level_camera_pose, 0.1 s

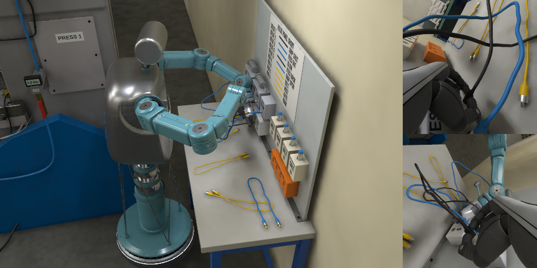R 168 1000 1433, 40 92 6, -14 0 99, 2, tips 18 34 106, 19 57 107, 7 45 63. L 225 1181 1607, 24 97 0, -3 0 100, 0, tips 19 -37 105, 19 -59 107, 7 -44 64. Base. Camera 1245, -1 61 79, 100 2 0
R542750608540592506486500599002t500500500i500500500m500500500 L556795652524597500497500600000t500500500i500500500m500500500 B500500500

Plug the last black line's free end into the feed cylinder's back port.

R542750608540592506486500599000t500507497i501493496m500501499 L558795652524597501495500600000t502486491i503515491m500499499
